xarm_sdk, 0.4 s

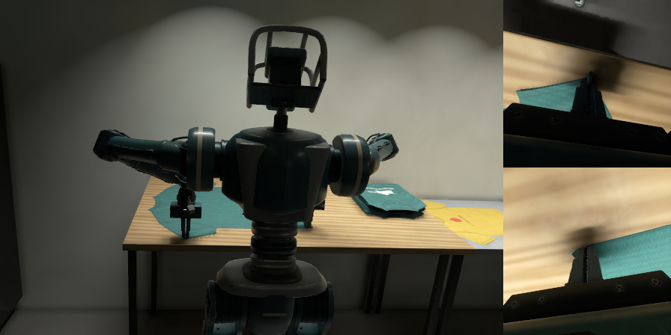R 455 -222 17, 0 0 -100, -1 100 0, 3. L 338 262 16, 0 0 -100, -1 100 0, 4. Base. Camera -1083 194 695, 95 -11 -28, -9 -99 7
right.set_servo_cartesian([455.0, -221.6, 17.0, 179.9, 0.2, -179.3])
right.set_gripper_position(27)
left.set_servo_cartesian([337.8, 262.5, 16.4, -179.8, 0.2, -179.6])
left.set_gripper_position(28)
base.move(0.0, 0.0, 0.0)

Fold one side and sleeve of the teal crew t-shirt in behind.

right.set_servo_cartesian([441.6, -222.1, 29.4, 180.0, 0.1, -179.3])
right.set_gripper_position(0)
left.set_servo_cartesian([324.4, 262.5, 29.2, -180.0, 0.1, -179.7])
left.set_gripper_position(1)
base.move(0.1, -0.2, 0.0)
